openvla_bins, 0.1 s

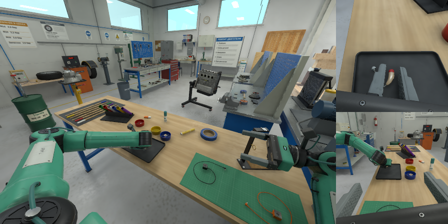R 291 119 455, -87 -16 46, 47 -56 69, 110. L -238 189 773, -58 25 78, 70 -34 63, 22. Camera 545, 0 -89 -47

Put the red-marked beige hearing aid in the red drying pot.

128 128 128 128 128 128 255 128 128 127 128 128 128 17
